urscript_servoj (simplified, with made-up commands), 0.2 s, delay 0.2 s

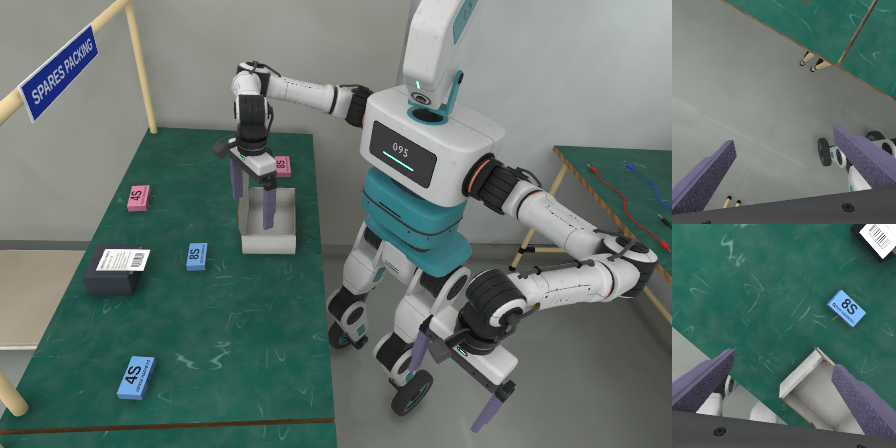R joints 104 37 -86 96 -79 101 -118, 468 -165 253, 2 -1 -100, -3 -100 1, 128. L joints 119 66 -110 88 101 -98 20, 463 433 235, 0 0 -100, 0 -100 0, 128. Torso joints 360. Base. Camera 907 545 927, -55 -53 -65, -75 66 10
right: servoj([1.8157, 0.6424, -1.4965, 1.6764, -1.3723, 1.7616, -2.0564])
right: rq_move(0)
left: servoj([2.0834, 1.1542, -1.9142, 1.5283, 1.7674, -1.7077, 0.3528])
left: rq_move(0)
set_torso([0.360])
set_base([0.000, 0.000, 0.0000])

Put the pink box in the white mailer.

right: servoj([1.8104, 0.8674, -1.5537, 1.6801, -1.5009, 1.7290, -2.2174])
left: servoj([2.0837, 1.1536, -1.9143, 1.5290, 1.7669, -1.7082, 0.3539])
